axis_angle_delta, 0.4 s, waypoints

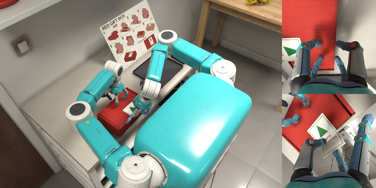R 309 -47 983, 31 1 -95, -95 -5 -31, 23, tips 0 -18 123, 92 0 112, 0 18 123, -96 0 108. L 459 -40 963, 3 0 -100, 69 73 2, 52, tips 0 33 123, 32 0 123, 0 -33 123, -33 0 123. Base. Camera -148 447 1901, 43 -48 -76, -76 -65 -2

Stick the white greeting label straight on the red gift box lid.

right position: 0.1 0.0 0.0; rotation: 0.39 -0.92 0.00 1.3; gripper: 1.8; thumb: 0.0 0.5 0.0; index: 0.4 0.0 -0.4; middle: 0.0 0.0 0.0; ring: 0.0 0.0 0.0
left position: 0.1 0.2 0.4; rotation: 0.02 -0.40 -0.91 0.5; gripper: 5.5; thumb: 0.0 0.0 0.0; index: 0.3 0.0 0.1; middle: 0.0 -0.3 0.1; ring: 0.0 0.0 0.0
base: 0.0 0.0 0.0
